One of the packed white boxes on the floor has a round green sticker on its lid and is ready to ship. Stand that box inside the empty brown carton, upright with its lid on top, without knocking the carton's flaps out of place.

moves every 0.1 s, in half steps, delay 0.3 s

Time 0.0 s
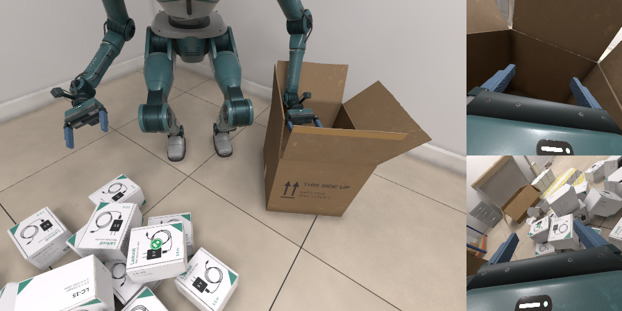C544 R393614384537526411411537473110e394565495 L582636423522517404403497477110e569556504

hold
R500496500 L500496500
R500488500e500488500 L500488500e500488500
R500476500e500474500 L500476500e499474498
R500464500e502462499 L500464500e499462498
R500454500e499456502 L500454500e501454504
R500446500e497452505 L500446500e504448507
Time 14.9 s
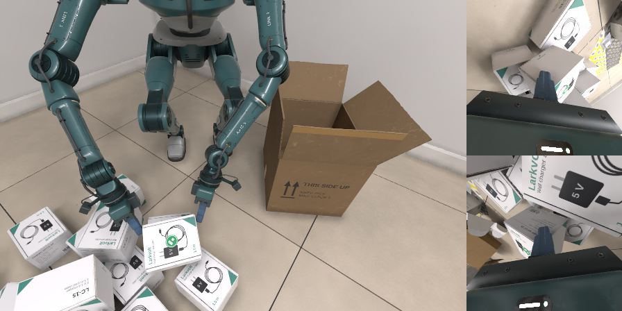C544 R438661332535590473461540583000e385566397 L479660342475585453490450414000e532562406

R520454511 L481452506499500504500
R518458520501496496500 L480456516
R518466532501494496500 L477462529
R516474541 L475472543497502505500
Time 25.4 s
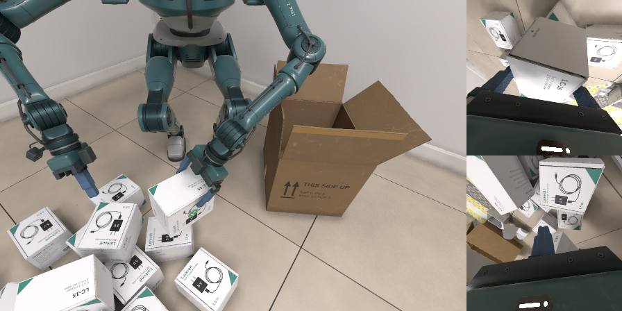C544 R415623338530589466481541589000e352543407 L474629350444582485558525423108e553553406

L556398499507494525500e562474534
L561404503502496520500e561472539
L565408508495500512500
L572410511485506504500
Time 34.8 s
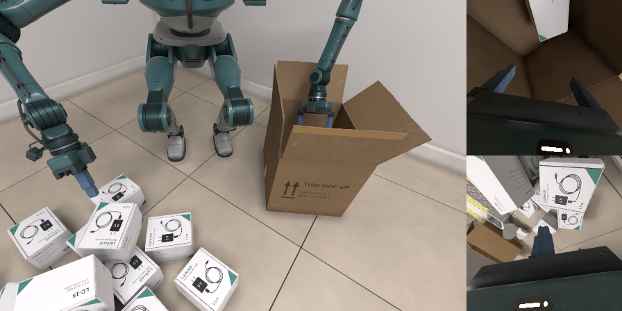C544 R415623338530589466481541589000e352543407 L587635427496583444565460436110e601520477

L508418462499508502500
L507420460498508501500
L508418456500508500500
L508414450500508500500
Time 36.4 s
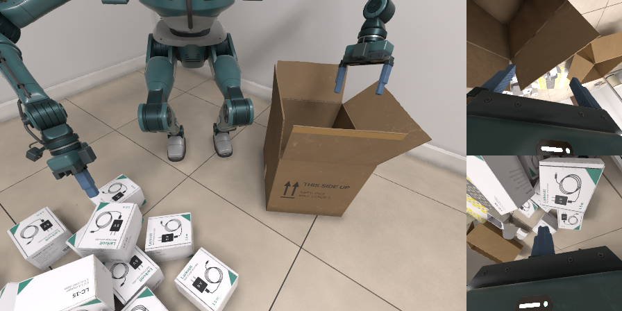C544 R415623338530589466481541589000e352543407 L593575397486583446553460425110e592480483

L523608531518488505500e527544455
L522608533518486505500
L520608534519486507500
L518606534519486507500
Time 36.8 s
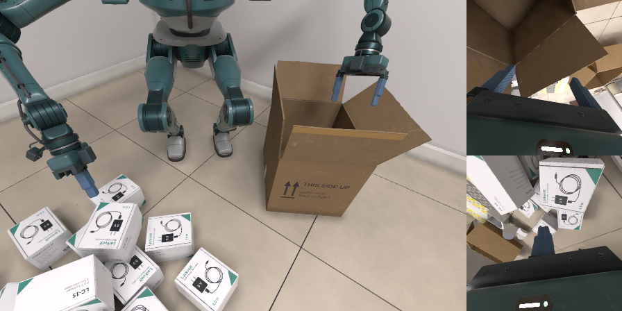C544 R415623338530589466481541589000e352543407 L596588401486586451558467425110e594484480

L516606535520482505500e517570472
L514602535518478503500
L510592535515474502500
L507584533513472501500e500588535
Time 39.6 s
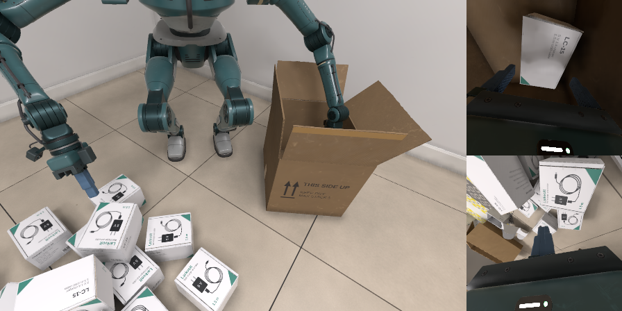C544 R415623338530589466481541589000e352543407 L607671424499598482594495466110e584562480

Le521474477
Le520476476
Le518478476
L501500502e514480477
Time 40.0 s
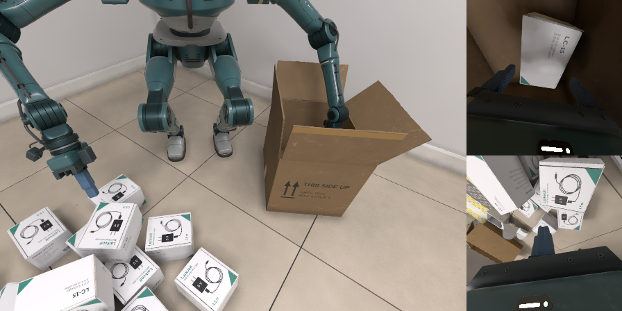C544 R415623338530589466481541589000e352543407 L607671424499598482594495466110e587559477

Le512482476
Le510484476
Le510484476
Le510486476
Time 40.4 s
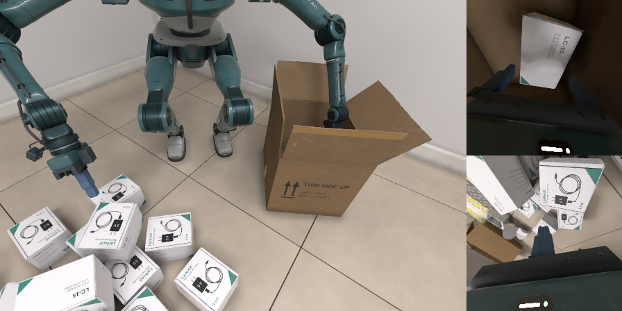C544 R415623338530589466481541589000e352543407 L607671424499598482594495466110e590554472

Le508486477
Le506488477
Le504488476
Le504490476
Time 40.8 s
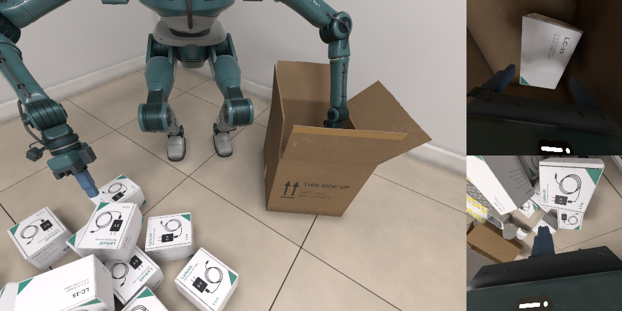C544 R415623338530589466481541589000e352543407 L607671424499598482594495466110e593551467

Le502492479
Le503492480
hold
hold
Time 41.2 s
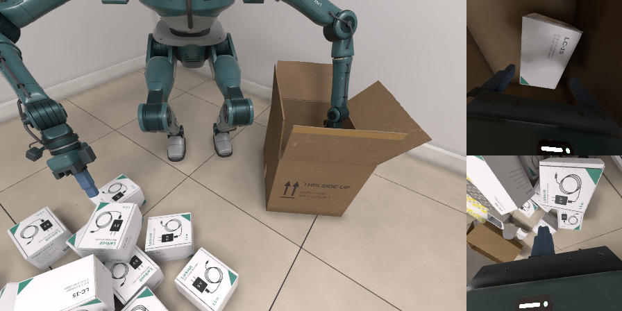C544 R415623338530589466481541589000e352543407 L607671424499598482594495466110e594548463

hold
L498522494500498500500
L497544490
L495548491
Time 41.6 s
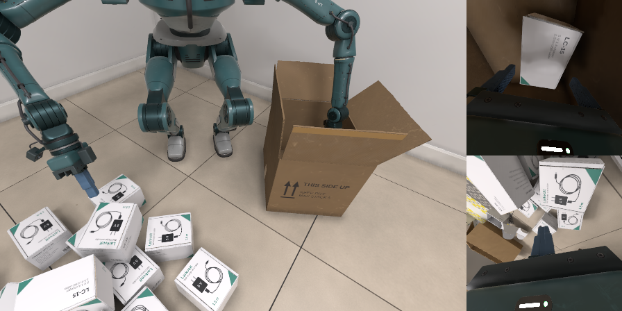C544 R415623338530589466481541589000e352543407 L607671424499598482594495466110e594547460

L499532496
L499516498
hold
hold
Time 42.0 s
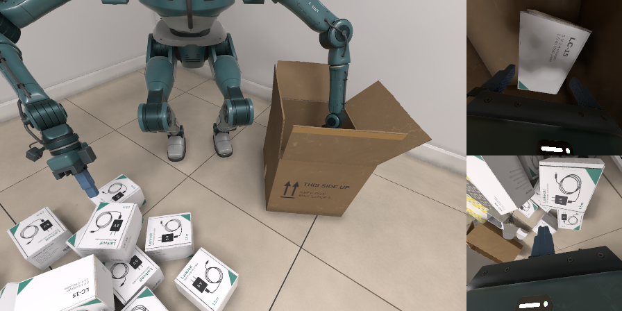C544 R415623338530589466481541589000e352543407 L606678423499598482594495467110e590555459

hold
L499510498
L499520496
L496526495
L499524496
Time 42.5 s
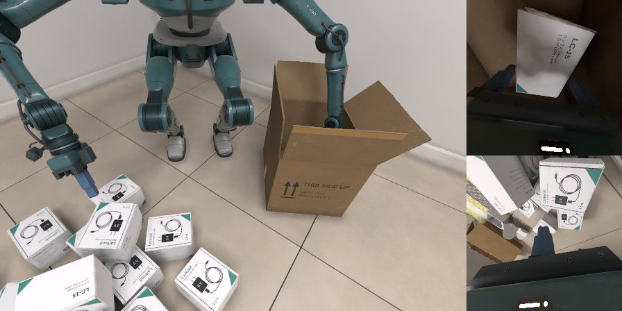C544 R415623338530589466481541589000e352543407 L606680423499598482594495467110e588558459

L499524496
L497522497
L498514499
hold
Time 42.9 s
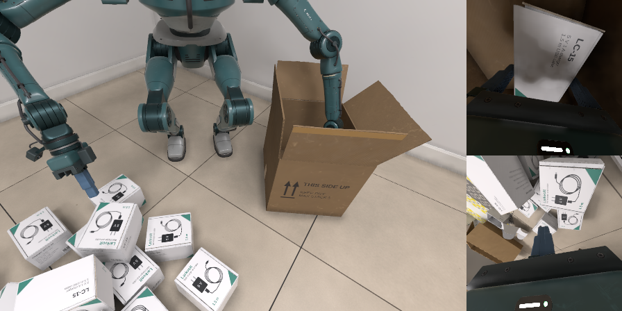C544 R415623338530589466481541589000e352543407 L606684422499598482594495467110e584563458

L502500499
L500502500498500501486
hold
hold
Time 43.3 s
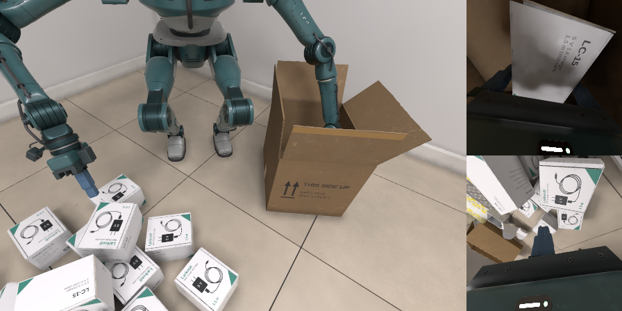C544 R415623338530589466481541589000e352543407 L606687422500598482594495467110e580567457

L500500500
hold
hold
L498494501502500499490
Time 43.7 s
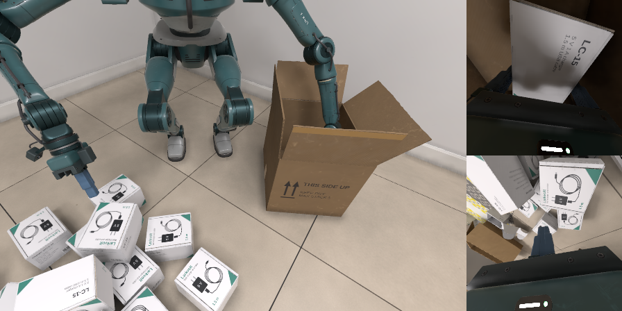C544 R415623338530589466481541589000e352543407 L606687421499598482594495467103e580568457

L496488499
L490482495500508500500
L485480490501516502500
L480486487501524502500
L477492484500532500500
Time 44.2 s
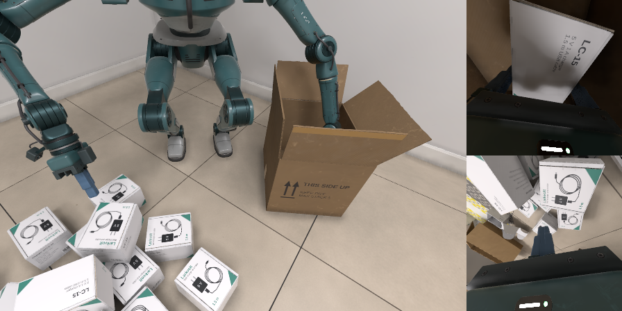C544 R415623338530589466481541589000e352543407 L605686421499598482594495467103e581566457

L477498484499534498500e501496487
L477498484497534497500e501496487
L477498484494532495500e502494493
L476496488494532493500
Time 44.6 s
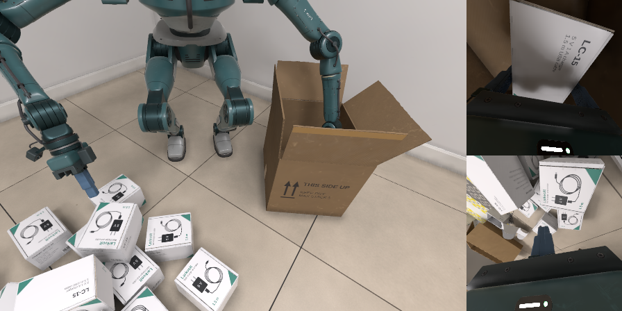C544 R415623338530589466481541589000e352543407 L601684419496598483588495452103e584563457

L478494490493532490500
L479494493488530489500
L478494496484528488500
L478494502482524487500
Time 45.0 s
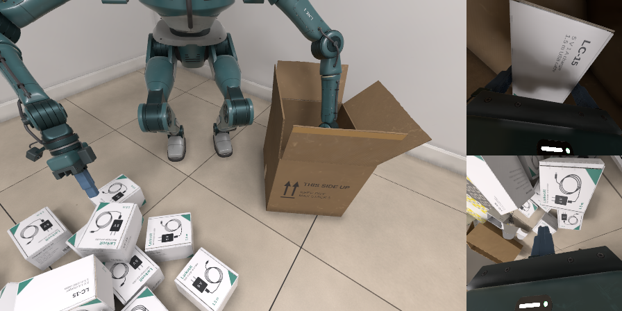C544 R415623338530589466481541589000e352543407 L596683416495598481573491433103e585561455

L478494504479520485500
L483494507479516485500
L494496508487510489500
hold
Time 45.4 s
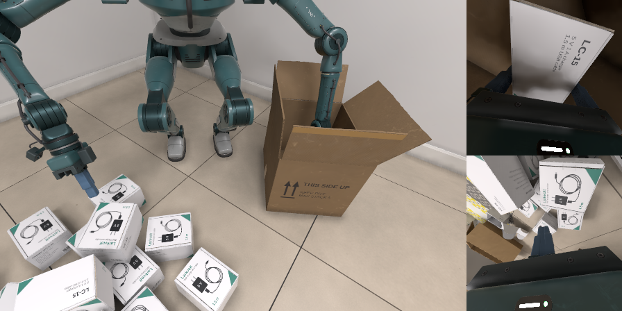C544 R415623338530589466481541589000e352543407 L591682415499596471557476421103e587558454

hold
hold
L495500506488504493500
L491500511477508486500
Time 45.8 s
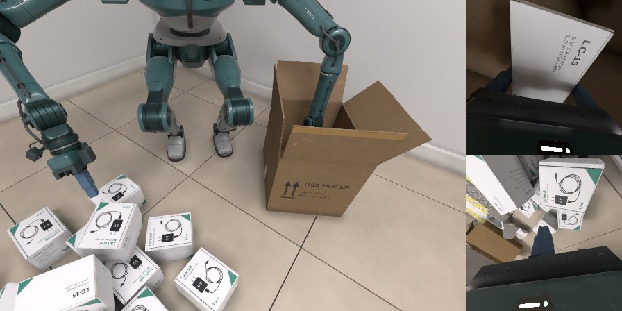C544 R415623338530589466481541589000e352543407 L589681416503592461548465420103e587556450

L487502518472508483500
L488504516470506484500
L488506518470504484500
L490506517470502484500
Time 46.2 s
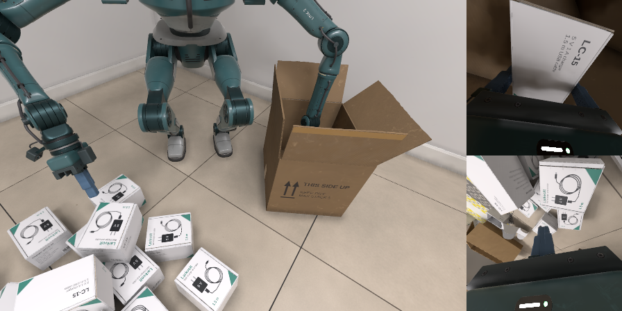C544 R415623338530589466481541589000e352543407 L588681417506589454545456422103e586558452

L492506515471500485500
L489508513473500487500
L492512509480500489500
L495514504488500493500
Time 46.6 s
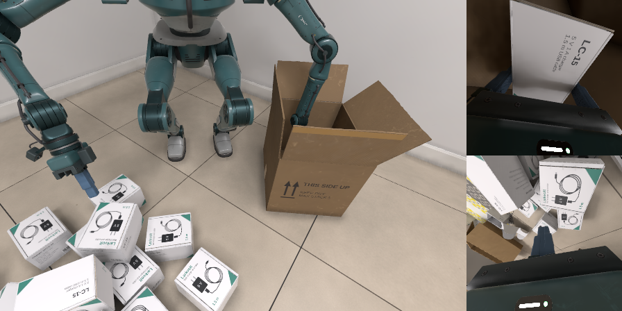C544 R415623338530589466481541589000e352543407 L586682421514576436536436432103e581565457

L499512502
L499508502
hold
hold
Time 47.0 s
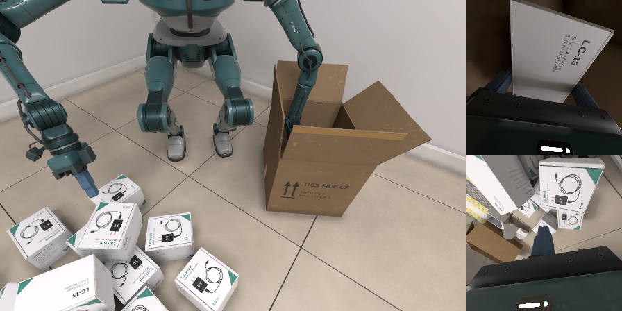C544 R415623338530589466481541589000e352543407 L584685422519564426531424443103e573574460

L500504500502500499510
hold
hold
hold
